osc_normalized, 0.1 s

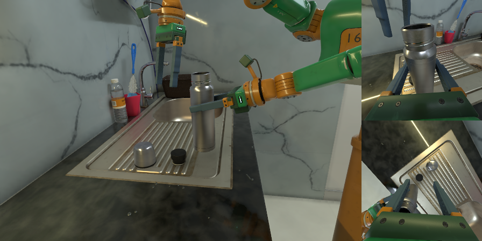R 495 -305 243, 22 3 -98, 9 -100 -1, 64. L 410 -275 166, 52 -81 -27, -84 -54 1, 64. Camera 743 213 342, -45 -82 -35, -86 50 -7

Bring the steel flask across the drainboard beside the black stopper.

[-0.012, 0.005, -0.097, -0.001, 0.027, -0.021, -0.60, 0.048, 0.114, 0.008, 0.010, 0.005, 0.042, -0.36]
